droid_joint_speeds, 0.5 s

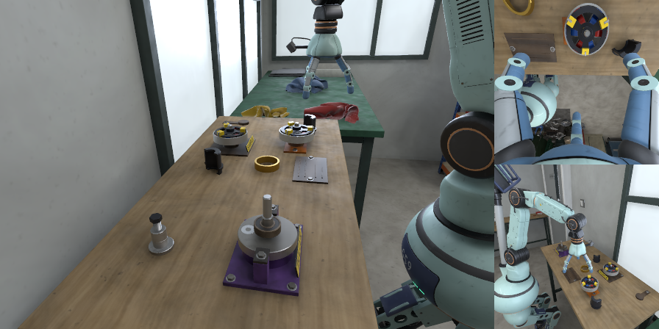R joints 65 5 102 11 69 61, 191 -375 191, 0 0 -100, -64 -76 0, 142, tips 0 -82 146, 71 41 147, -71 41 146. Torso joints 181. Base. Camera 388 514 388, 3 -90 -44, -100 -1 -3

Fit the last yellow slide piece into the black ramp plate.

done
